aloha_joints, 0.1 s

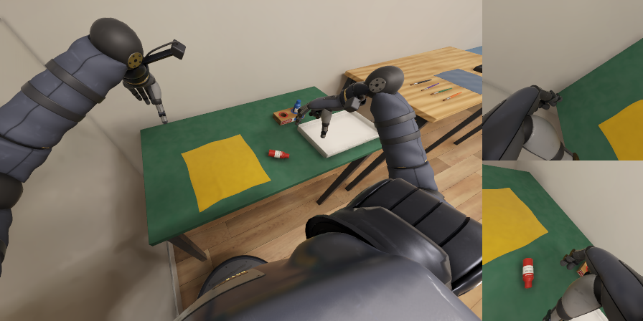R joints -11 55 44 117 -103 93 169, 393 -466 188, 1 4 -100, 96 28 3, 85, tips 15 -4 124, 23 96 126, 6 97 125, -10 40 67, -21 39 60. L joints 87 10 -67 84 49 -97 63, 611 -19 278, 0 0 -100, -100 0 0, 96, tips 15 12 123, 21 -106 124, 4 -106 125, -13 -107 122, -28 -104 102. Torso joints 666. Base. Head -28 52. Camera 116 -36 570, 54 -29 -79, -47 -88 0
[1.523, 0.173, -1.167, 1.459, 0.858, -1.702, 1.094, 1.00, 0.015, 0.012, 0.123, 0.021, -0.106, 0.124, 0.004, -0.106, 0.125, -0.013, -0.107, 0.122, -0.028, -0.104, 0.102, -0.184, 0.955, 0.776, 2.041, -1.792, 1.620, 2.955, 0.89, 0.015, -0.004, 0.124, 0.023, 0.096, 0.126, 0.006, 0.097, 0.125, -0.010, 0.040, 0.067, -0.021, 0.039, 0.060, 0.666, 0.000, 0.000, 0.000, -0.493, 0.908]

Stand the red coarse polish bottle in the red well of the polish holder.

[1.522, 0.173, -1.167, 1.458, 0.857, -1.700, 1.094, 1.00, 0.015, 0.012, 0.123, 0.021, -0.106, 0.124, 0.004, -0.106, 0.125, -0.013, -0.107, 0.122, -0.028, -0.104, 0.102, -0.098, 0.834, 0.779, 2.044, -1.862, 1.668, 3.005, 0.70, 0.015, 0.005, 0.124, 0.023, 0.084, 0.125, 0.006, 0.085, 0.125, -0.010, 0.040, 0.066, -0.021, 0.039, 0.060, 0.667, 0.000, 0.000, 0.000, -0.493, 0.908]
